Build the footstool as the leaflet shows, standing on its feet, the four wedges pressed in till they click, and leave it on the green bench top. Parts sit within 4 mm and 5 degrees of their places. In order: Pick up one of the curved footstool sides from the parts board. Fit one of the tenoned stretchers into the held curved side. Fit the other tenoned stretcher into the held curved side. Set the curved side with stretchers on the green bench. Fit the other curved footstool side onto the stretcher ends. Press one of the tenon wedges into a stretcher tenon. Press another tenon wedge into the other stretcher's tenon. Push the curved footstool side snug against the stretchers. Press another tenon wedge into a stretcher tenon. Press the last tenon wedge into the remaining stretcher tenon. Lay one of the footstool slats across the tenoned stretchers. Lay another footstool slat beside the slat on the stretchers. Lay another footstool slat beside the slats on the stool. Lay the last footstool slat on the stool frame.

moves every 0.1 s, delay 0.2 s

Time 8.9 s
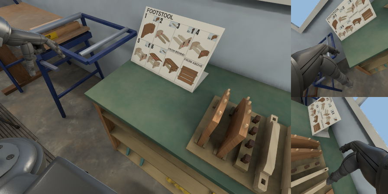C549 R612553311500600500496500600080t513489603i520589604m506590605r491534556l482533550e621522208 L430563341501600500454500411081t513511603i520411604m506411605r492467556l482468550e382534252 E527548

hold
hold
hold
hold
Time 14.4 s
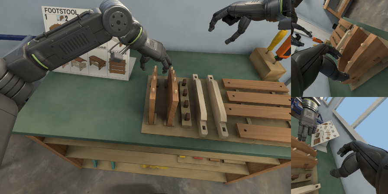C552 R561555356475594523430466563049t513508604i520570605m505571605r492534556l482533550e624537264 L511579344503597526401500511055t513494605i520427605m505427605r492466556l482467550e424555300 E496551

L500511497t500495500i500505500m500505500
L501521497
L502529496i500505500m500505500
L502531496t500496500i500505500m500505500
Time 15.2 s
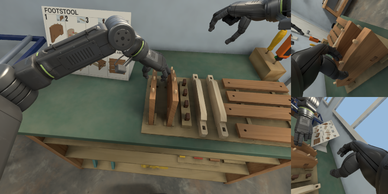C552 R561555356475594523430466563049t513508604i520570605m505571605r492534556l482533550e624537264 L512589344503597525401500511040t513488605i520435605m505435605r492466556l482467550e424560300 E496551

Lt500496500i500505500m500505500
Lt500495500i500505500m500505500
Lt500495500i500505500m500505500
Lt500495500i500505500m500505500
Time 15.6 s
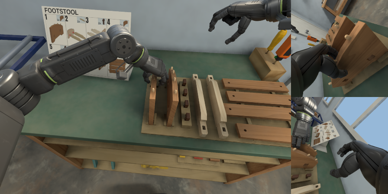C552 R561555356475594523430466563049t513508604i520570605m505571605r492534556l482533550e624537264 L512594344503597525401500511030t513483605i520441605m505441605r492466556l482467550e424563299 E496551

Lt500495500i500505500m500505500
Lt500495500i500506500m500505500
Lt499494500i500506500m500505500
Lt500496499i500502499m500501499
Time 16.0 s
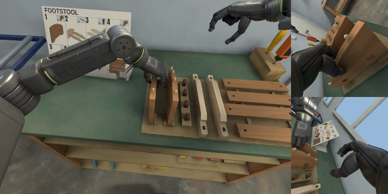C552 R561555356475594523430466563049t513508604i520570605m505571605r492534556l482533550e624537264 L512594344503597525401500511018t513477605i520447606m505447605r492466556l482467550e423563299 E496551

Lt501488497i499505498m500504498r500500498l501500498
Lt502481493i499508496m499507496
Lt502479492i498510496m499509495r500500497l501500498
Li498511496m499510495l500500498
Lm500510496r500500498l500500498
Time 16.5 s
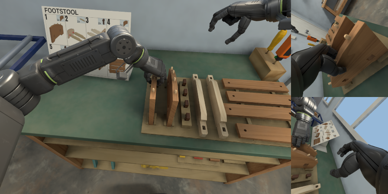C552 R561555356475594523430466563049t513508604i520570605m505571605r492534556l482533550e624537264 L512594344503597525401500511013t513475605i520449605m505449605r492466554l482467549e423563299 E496551

Lr500500498l500500498
Lr500500498l500500498
hold
Lr500500498l500499498
hold
L498500496r500500498l500499498
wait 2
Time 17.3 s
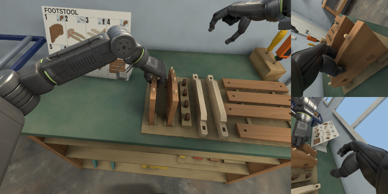C552 R561555356475594523430466563049t513508604i520570605m505571605r492534556l482533550e624537264 L512594344503597525401500511013t513475604i520449605m506449605r492466549l482466544e423563299 E496551

Lt502480493r500499499l500499499
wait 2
R500509496498497499500t500498500i500502500m500502500 L499494498
R502520495496494498500 L499486498r499499499
R505535493494489496500 L499474498
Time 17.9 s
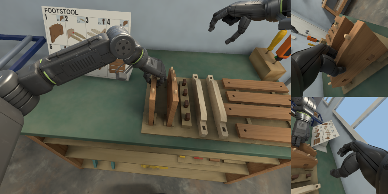C552 R561555356475594523430466563049t513508604i520570605m505571605r492534556l482533550e624537264 L512594343503597525401500511013t513475604i520450605m506449605r492465548l482465543e423563299 E496551

R508545491492485495500 L496466496
R511551488491483494500e488507525 L478466491498500500500e493485499
R512552487490482493500 L457471487497500500500
R513551485490482493500 L439482485496500501500e461491482
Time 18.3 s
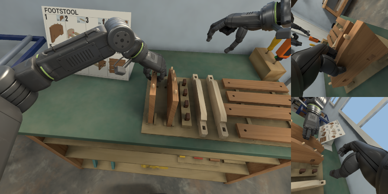C552 R563565355476596515423472557053t513507604i520572605m505572605r492534556l482533550e624539265 L512588343503597525401500511013t513475604i520449605m506449605r491465547l482464542e423560299 E496551

R514550484490481493500 L430490487496500500500e457492477
R516550483490481493500 L427498490e457497473
R518550482491481493500 L427503494e462504472
R519549480491481492500 L427508497e467508472
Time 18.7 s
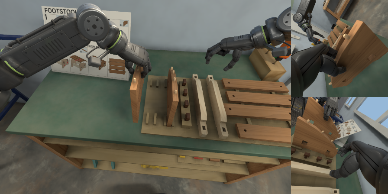C552 R567582350482598499411483542053t513507604i520572605m505572605r492534556l482533550e622542269 L495581340503597522401500511013t513475604i520449605m506449605r491465547l482464542e410555293 E496551

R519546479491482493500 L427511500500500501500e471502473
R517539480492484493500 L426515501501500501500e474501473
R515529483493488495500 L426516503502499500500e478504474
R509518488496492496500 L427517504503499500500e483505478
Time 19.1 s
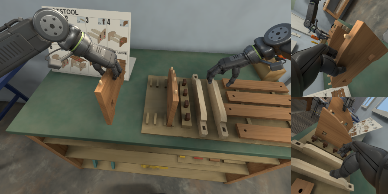C552 R574599344491599486403494522053t513506604i520572605m505572605r492534556l482533550e621545272 L472582339503598521401501511013t513475604i520449605m506449605r491465547l482464542e395556282 E496551

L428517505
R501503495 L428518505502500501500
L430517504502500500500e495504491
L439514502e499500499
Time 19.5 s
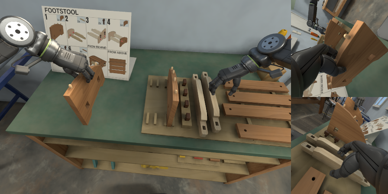C552 R578606340497598480401499511053t513506604i520572605m505572605r492534556l482533550e620547274 L448588341503597524401501511013t513475604i520449605m506449605r491465547l482464542e385556270 E496551

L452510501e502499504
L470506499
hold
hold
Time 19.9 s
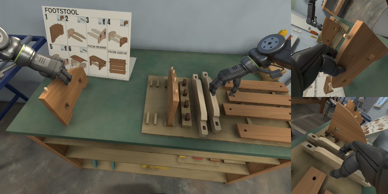C552 R578606340497598480401500511053t513506604i520572605m505572605r492534556l482533550e620547274 L428592343504597525401501511013t513475604i520449605m506450605r491465547l482464542e382556263 E496551

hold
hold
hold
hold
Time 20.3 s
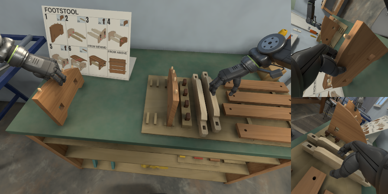C552 R578606340497598480401500511053t513506604i520572605m505572605r492534556l482533550e620547274 L424593343503597525401501511013t513475604i520449605m506449605r491465547l482464542e381555262 E496551

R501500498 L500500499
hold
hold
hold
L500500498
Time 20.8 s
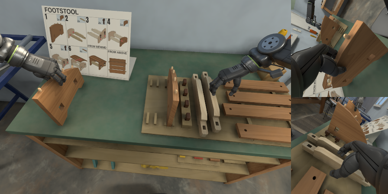C552 R578606340497598480401500511053t513506604i520572605m505572605r492534556l482533550e620547274 L424593344503597525401500511013t513475604i520449605m506449605r491465547l482464542e381555262 E496551

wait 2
R491500509t500505500i500495500m500494500
R483500519500499500500i500489500m500489500
R483500518t500505500m500495500
Rt500504500i500495500m500495500
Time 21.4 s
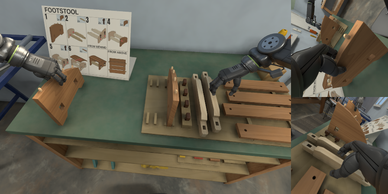C552 R578606341497598480401500511051t513507604i520571605m505571605r492534556l482533550e619547275 L424593344503597525401500511013t513475604i520449605m506449605r491465547l482464542e381555262 E496551

Rt500504500
Rt500504500
Rt500501500i500499500
Rt500509499i500495499m500495499r500500499l500500499
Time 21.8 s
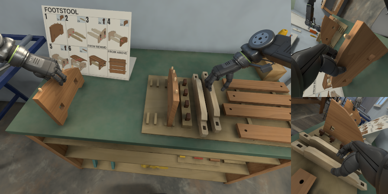C552 R574606346497598479401500510036t513513604i520562605m505563605r492534556l482533550e616547280 L424593344503597525401501511013t513475604i520449605m506449605r491465547l482464542e381555262 E496551

Rt500502500i501500500m500499500r500500499l499500500
R499501498i500501500m500501500r500499500l500500501 L500501498
R499509498r500500501l500500501 L500502498
R499517499i500501500 L500503499501501500500
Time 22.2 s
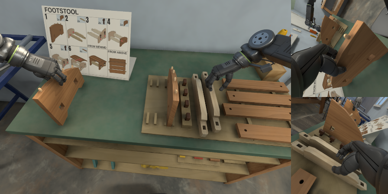C552 R574606346497598480401499510027t513519604i520559605m505559605r492534555l482533550e616547281 L424593344503597525401501511013t513475604i520449605m506449605r491465547l482464542e381555262 E496551

R499522499 L500505499501501499500
R499523498 L501507499
R499518497 L501508499
R500512497 L500508498
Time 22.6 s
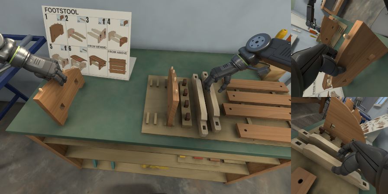C552 R574610347497598479401499510032t513517604i520562605m505562605r492534556l482533551e615549282 L425594344504597526401501512013t513475604i520449605m506449605r491465547l482464542e381556262 E496551

R500506497 L500506498
L499505498500501500500
hold
hold
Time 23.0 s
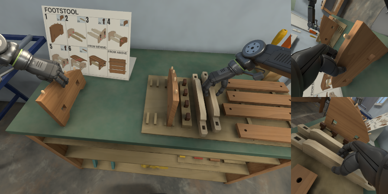C552 R574615347497598480401499510032t513517604i520562605m505562605r492534556l482533551e614551282 L425596344504596526401501512013t513475604i520450605m506450605r491465547l482464542e381557262 E496551

hold
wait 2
Rt500505500i500495500m500495500
R499501498
Rt500505500i500495500m500495500
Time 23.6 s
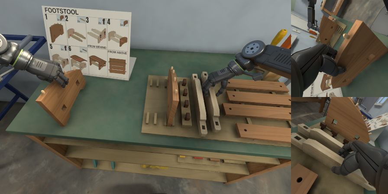C552 R574616347497598480401499510032t513517604i520562605m505562605r492534556l482533551e614552283 L425597344505596526401501513013t513475604i520450605m506450605r491465547l482464542e382557263 E496551

Rt500504500i500495500m500495500
Rt500504500i500495500m500495500
Rt499500500i500499500m500499500
Rt500507498i499497499m500498499r500500499l500500499 Lm499510495r500499500
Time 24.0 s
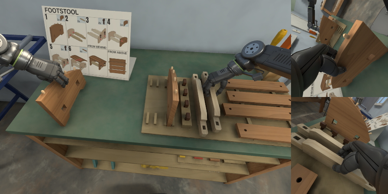C552 R574616347497598480401499510020t513523605i520556605m505556605r492534556l482533551e614552283 L425597344505596526401501513013t513475604i520450605m506450605r491465547l482464542e382557263 E496551

R500501497t501514496i499494498m499495497r500500497l501500498
Rt502518494i499492497m499492496e485502517
Rr500500497l501500498
Ri499491497m500491497l501500498
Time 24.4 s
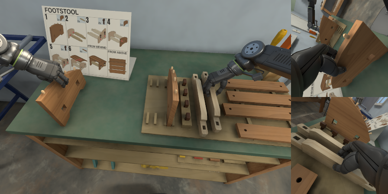C552 R574616347497598480401499510018t513524604i520555605m505555605r492534555l482533550e614552283 L425597344505596526401501513013t513475604i520450605m506450605r491464547l482464542e382557263 E496551

R499499498r500500498
R499493498r500500498l500500498
R499486497
R499473497500503500500r500500498l500500498
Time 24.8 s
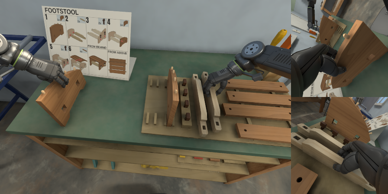C552 R574616347497598480401499510017t513525604i520554605m505555605r492534552l483533547e614551283 L425597344505597526401501513013t513475604i520450605m506450605r491464547l482464542e382557263 E496551

R499460497500505500500
R497447497500510500500r500500498l500500498
R493438496500514500500e499478499
R488434495500518500500
